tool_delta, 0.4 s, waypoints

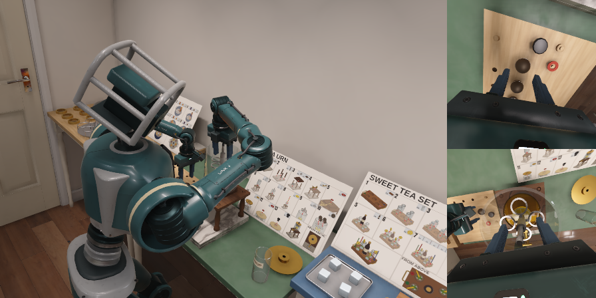R 41 595 1121, 10 99 10, 73 0 -69, 60. L -114 822 1306, 0 100 -1, -73 -1 -69, 49. Base. Camera 907, 3 45 89, 100 -7 0

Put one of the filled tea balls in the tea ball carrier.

R510509434500500500500 L508499499 B500500500
